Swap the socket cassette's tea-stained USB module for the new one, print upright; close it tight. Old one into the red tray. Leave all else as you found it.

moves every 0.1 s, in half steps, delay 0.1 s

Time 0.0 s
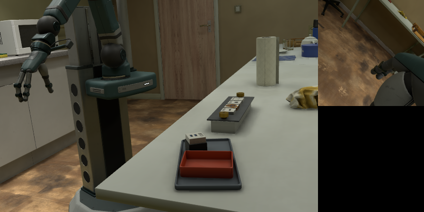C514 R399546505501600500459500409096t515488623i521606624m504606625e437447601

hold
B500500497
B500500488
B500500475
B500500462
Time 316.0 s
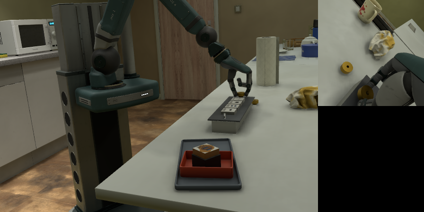C514 R571565537500600500596500473011t515529625i515567626m507543570e480451558

Rt502495500i499504500
Rt498496499i502503499
Rt491499499i509500499
Rt484504500i514496500
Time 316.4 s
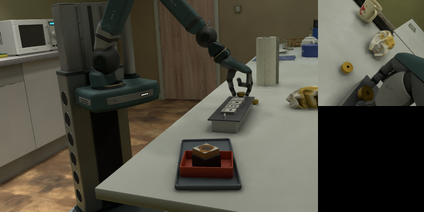C514 R571565537500600500596500473017t514525624i518570625m507543570e480451558

Rt483507500i515493500
Rt490509500i509492500
Rt500510500i501490499
Rt508512499i495488498
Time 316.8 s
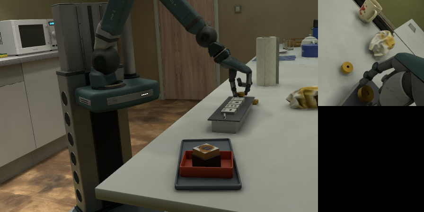C514 R571565537500600500596500473002t500535624i531561625m507543570e480451558

Rt510512499i493488497
Rt510506499i494491497
Ri494491497
Rt511505499i494491497
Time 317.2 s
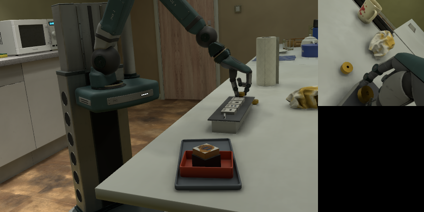C514 R571565537500600500596500473002t502535624i529561626m507543570e480451558

Rt512506498i493491496
Rt512507497i492491496
Rt512508497i492490496
Rt511510496i493489496
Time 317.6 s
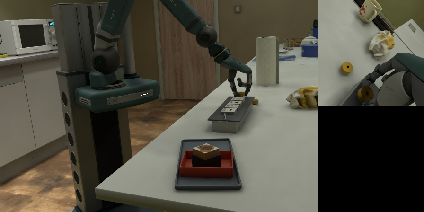C514 R571565537500600500596500473009t509530624i521565626m507543570e480451558

Rt510511497
Ri498488497
Rt503498500i498502500
Rt501495500i498504500
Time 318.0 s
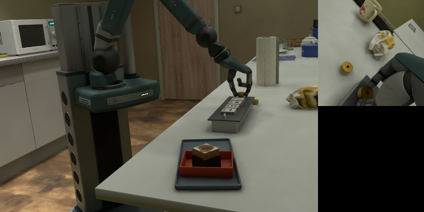C514 R571565537500600500596500473012t516528624i515567626m507543570e480451558

Rt499495500i500504500
Rt493497500i506502500
Rt486502500i512498500
Rt483506500i516494500
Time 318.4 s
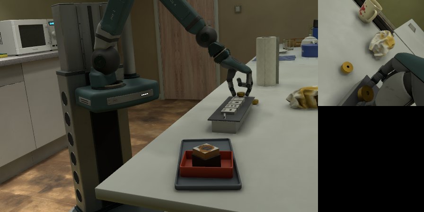C514 R571565537500600500596500473017t510525624i520570626m507543570e480451558

Rt487509500i512492500
Rt496510500i504491499
Rt505512499i497489498
Rt510512498i494487496
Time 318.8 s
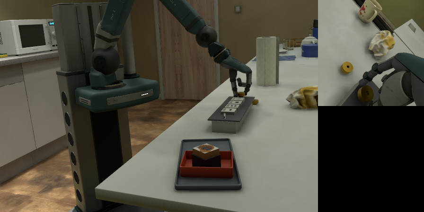C514 R571565537500600500596500473002t500535625i531561626m507543570e480451558

Rt510507499i494490497
Rt510505499i494491497
Rt510505499i493492497
Rt511506498i493492496
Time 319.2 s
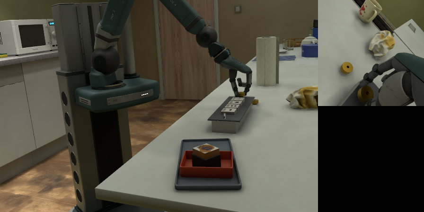C514 R571565537500600500596500473003t503534624i528562626m507543570e480451558

Rt511507498i492491496
Rt512508497i493491496
Rt511509497i493489497
Rt511510497
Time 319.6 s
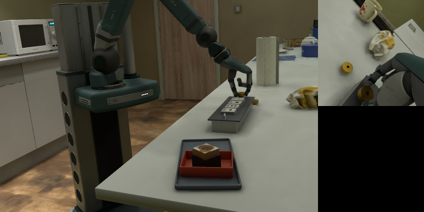C514 R571565537500600500596500473010t512530624i518566626m507543570e480451558

Ri497488497
Rt504499500i498500500
Rt502496500i499503500
Rt501495500i499504500
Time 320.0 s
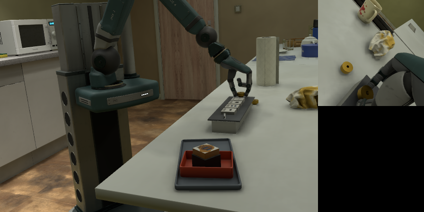C514 R571565537500600500596500473013t516528625i515568626m507543570e480451558

Rt496496499i503503499
Rt489500499i510500499
Rt483505500i515495500
Rt484508500i514492500
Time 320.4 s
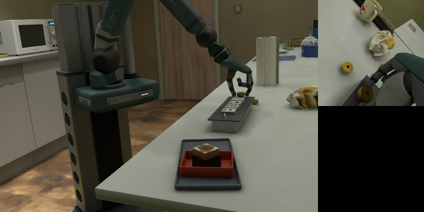C514 R571565537500600500596500473015t507526624i524569625m507543570e480451558

Rt492509500i507491500
Rt502511499i499490498
Rt509512499i494488497
Rt511508500
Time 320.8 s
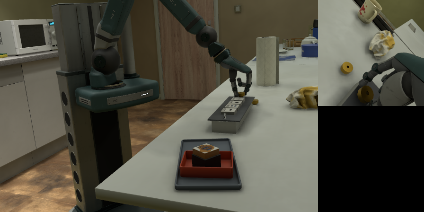C514 R571565537500600500596500473001t501536624i530561625m507543570e480451558

Ri494491498
Rt510505499
Rt510506498i493491496
Rt511507497i493491496
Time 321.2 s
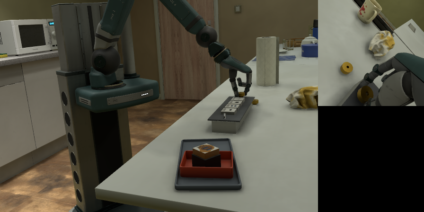C514 R571565537500600500596500473004t504534625i527562626m507543570e480451558

Rt511507497i492491496
Rt512509497i493490496
Rt511510497i494489497
Rt509511497
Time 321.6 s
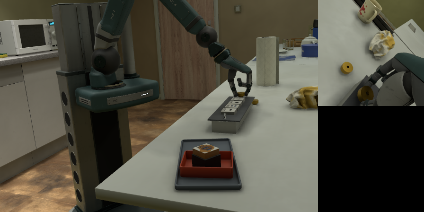C514 R571565537500600500596500473010t512530624i518566626m507543570e480451558

Rt504499500i497500500
Rt503497500i499502500
Rt502495499i499504499
Rt499496499i501503499
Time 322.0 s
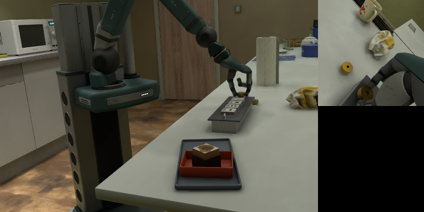C514 R571565537500600500596500473015t517526624i515569626m507543570e480451558

Rt492498500i507501500
Rt485503500i513497500
Rt483507500i516493500
Rt488509500i510492500
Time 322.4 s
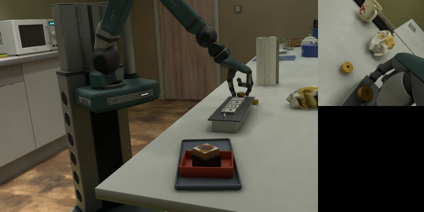C514 R571565537500600500596500473013t503527624i527567626m507543570e480451558

Rt498510500i503491499
Rt506512499i495488498
Rt510512499i493487497
Rt510506500i494491498
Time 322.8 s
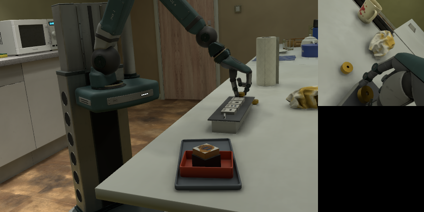C514 R571565537500600500596500473000t501536624i530560626m507543570e480451558

Rt510505499i494491497
Ri494492497
Rt510506498i493492496
Rt511507497i493491496
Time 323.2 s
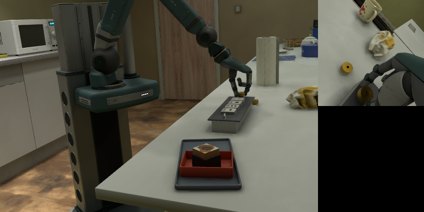C514 R571565537500600500596500473005t504533624i526563626m507543570e480451558

Rt512508497i493490496
Rt511509496i493489496
Rt510511497
Rt508512497i497488497
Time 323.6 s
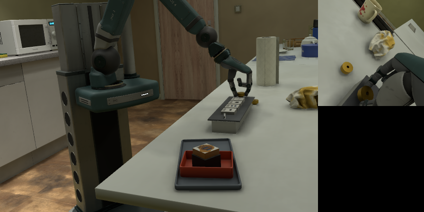C514 R571565537500600500596500473010t513529624i516566626m507543570e480451558

Rt503498500i498501500
Rt502495500i499504500
Rt500495500
Rt495497500i505502500
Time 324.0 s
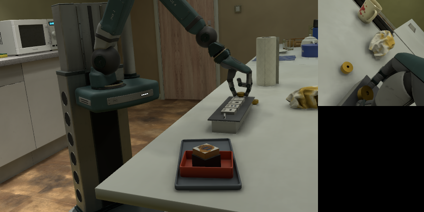C514 R571565537500600500596500473016t516525624i514569626m507543570e480451558

Rt487501500i511499500
Rt483506500i516495500
Rt485508500i513493500
Rt494509499i506491499
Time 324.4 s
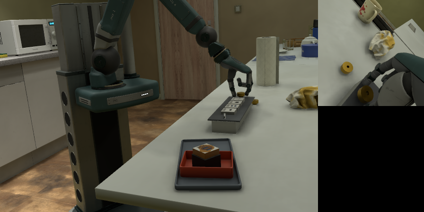C514 R571565537500600500596500473011t500528625i530566626m507543570e480451558

Rt504511499i498489498
Rt510513499i494487497
Rt511507500i494490498
Ri494492497
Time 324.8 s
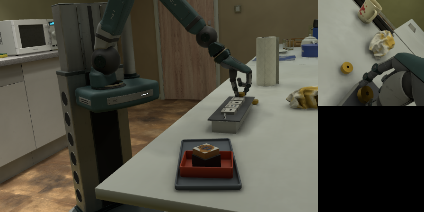C514 R571565537500600500596500473001t501536624i530560626m507543570e480451558

Rt510505499i493492497
Rt510506498i493492496
Rt511507497i493491496
Rt511508497i493491496
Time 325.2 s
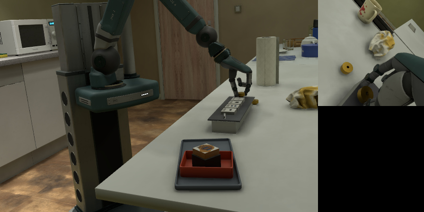C514 R571565537500600500596500473007t507532624i524564626m507543570e480451558

Rt511509497i493490497
Rt511510497i494489497
hold
Rt504499500i497500500
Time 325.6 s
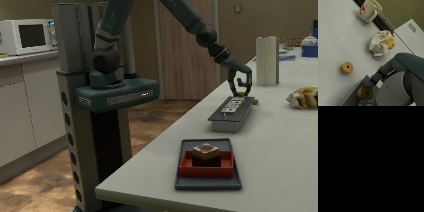C514 R571565537500600500596500473010t515529625i515566626m507543570e480451558

Rt502496500i498503500
Rt501495499i499504499
Rt498496499i502503499
Rt491499500i509500500
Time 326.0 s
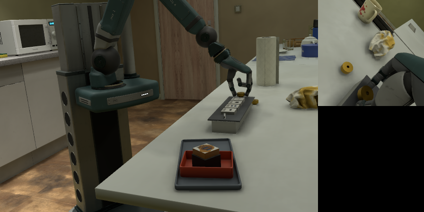C514 R571565537500600500596500473016t516525624i515570625m507543570e480451558

Rt484504500i514496500
Rt483508500i515492500
Rt490509500i509492500
Rt500510500i501491499
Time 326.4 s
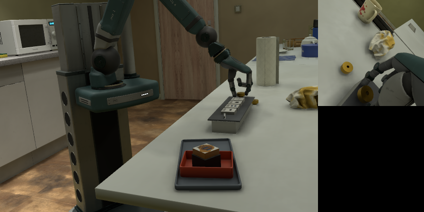C514 R571565537500600500596500473008t498530624i531564626m507543570e480451558

Rt508512499i495488497
Rt510512499i493488497
Rt509506499i494491497
Rt510505499i494492497
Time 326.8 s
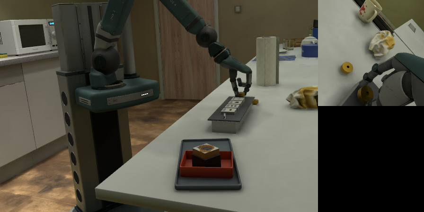C514 R571565537500600500596500473001t502536624i529561626m507543570e480451558

Rt511505499i494492497
Rt511506498i493492497
Rt511507497i492491496
Rt512508497i493490496
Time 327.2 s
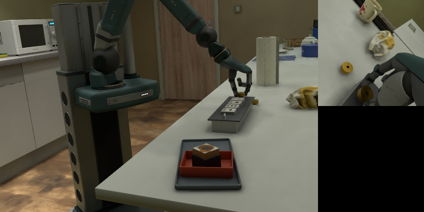C514 R571565537500600500596500473007t507531625i523564626m507543570e480451558

Rt511510496i494489496
Rt509511497i496488497
Rt508512497i498488497
Rt503498500i498502500
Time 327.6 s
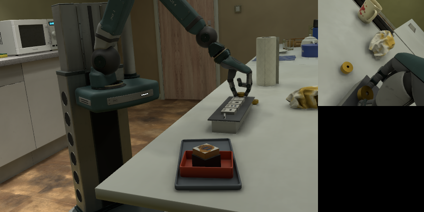C514 R571565537500600500596500473010t515529624i515566626m507543570e480451558

Rt501495500i499504500
Rt499495500i500504500
Rt493497500i506502500
Rt487502500i513498500
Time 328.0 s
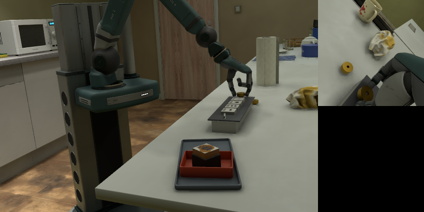C514 R571565537500600500596500473017t515525625i516570626m507543570e480451558

Rt483506500i516494500
Rt487509499i512492499
Rt496510500i504491499
Rt505512499i497489498
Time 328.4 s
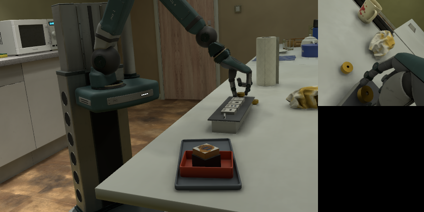C514 R571565537500600500596500473006t498532624i532562625m507543570e480451558

Rt509512499i493488497
Rt510507499i494491497
Ri494492497
Rt510505499i494492497
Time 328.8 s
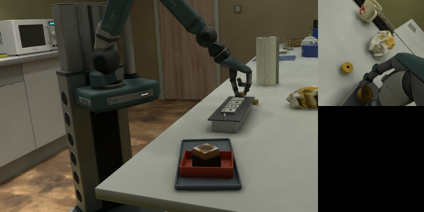C514 R571565537500600500596500473002t503535624i528561626m507543570e480451558

Rt510506498i493492497
Rt511507497i493491496
Rt512508497i493491496
Rt512509497i494490497
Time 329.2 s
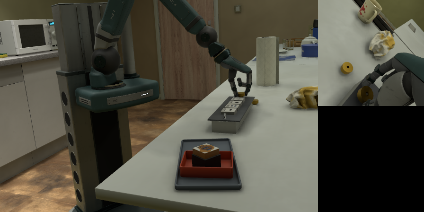C514 R571565537500600500596500473008t508531624i522565626m507543570e480451558

Rt511510497i495489497
Ri497488497
Rt504499500i497500500
Rt502496500i498503500
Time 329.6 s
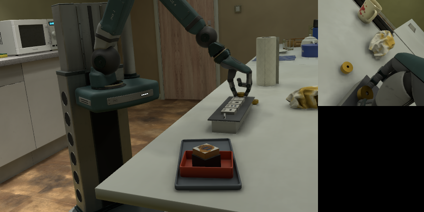C514 R571565537500600500596500473011t516529625i515567626m507543570e480451558

Rt501495500i499504500
Rt496496499i503503499
Rt489500500i510500500
Rt484505500i515495500
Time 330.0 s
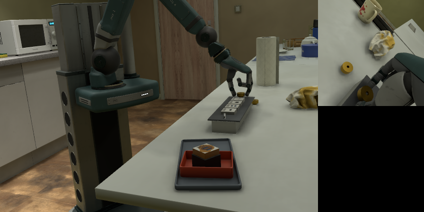C514 R571565537500600500596500473017t512524624i518570625m507543570e480451558

Rt484508500i514492500
Rt492509499i507491499
Rt501511499i499490498
Rt508512499i494488497
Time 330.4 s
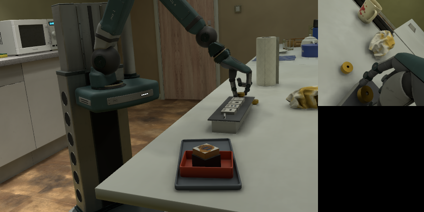C514 R571565537500600500596500473002t500535624i530561625m507543570e480451558

Rt511508500
Ri494491498
Rt510505499i494492497
Rt510506499i493492497
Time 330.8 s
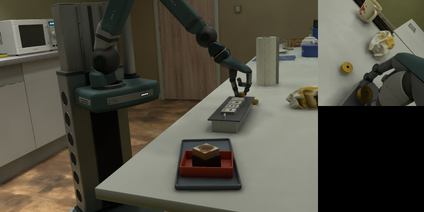C514 R571565537500600500596500473003t503534625i528562626m507543570e480451558

Rt511507497i493491496
Rt511508497i493491496
Rt511509496i493490496
Rt511510497i494489497
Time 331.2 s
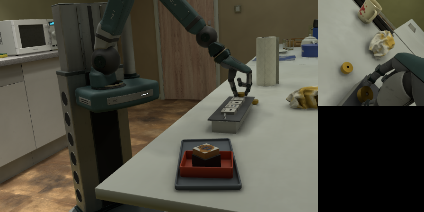C514 R571565537500600500596500473009t509530624i520565626m507543570e480451558

Rt510511497
Rt505499500i497500500
Rt503497500i499502500
Rt501495500i499504500
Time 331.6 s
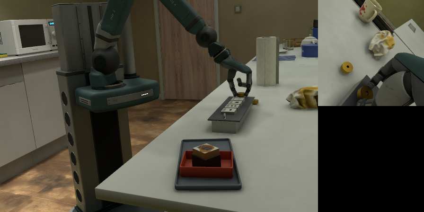C514 R571565537500600500596500473013t516528625i515568626m507543570e480451558

Rt499496499i501503499
Rt492498500i507501500
Rt485503500i513497500
Rt483507500i516493500
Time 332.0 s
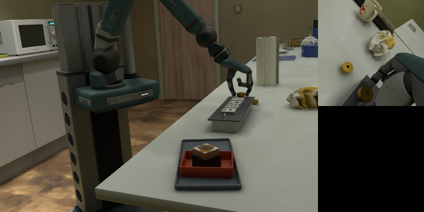C514 R571565537500600500596500473015t506526625i524569626m507543570e480451558

Rt489509500i511492500
Rt498510500i503491499
Rt506512499i495489497
Rt509512498i493488496
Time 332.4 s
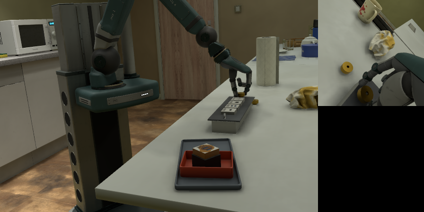C514 R571565537500600500596500473001t501536624i530560625m507543570e480451558

Rt510506499i494491497
hold
Rt510505499i494492497
Rt510506498i493492497
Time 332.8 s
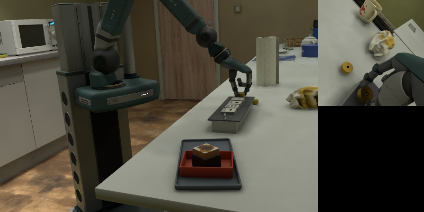C514 R571565537500600500596500473004t504533624i527562626m507543570e480451558

Rt511507498i492492497
Rt512508497i492491496
Rt511510497i493490497
Rt510511496
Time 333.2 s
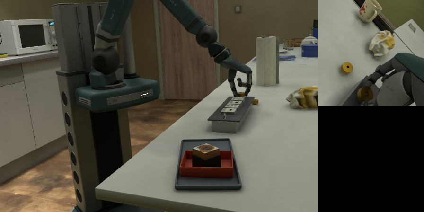C514 R571565537500600500596500473010t511530625i519566626m507543570e480451558

Rt508512496i498488497
Rt503498500i498501500
Rt502495500i499504500
Rt500495500
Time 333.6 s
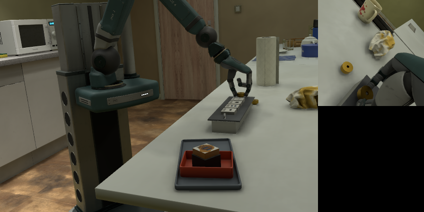C514 R571565537500600500596500473013t516527624i515568626m507543570e480451558

Rt495497500i504502500
Rt487501500i511499500
Rt483506500i515494500
Rt485508499i514493499
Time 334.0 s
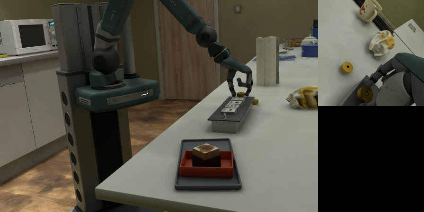C514 R571565537500600500596500473015t505526625i525568626m507543570e480451558

Rt494509500i506491499
Rt503511499i498490498
Rt509512499i493488497
Rt511508500
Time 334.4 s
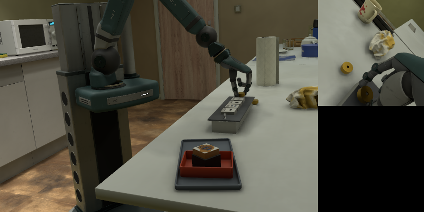C514 R571565537500600500596500473000t501536624i529560625m507543570e480451558

Rt510505500
Rt510505499i494492497
Rt510506498i493492497
Rt511507497i493492496
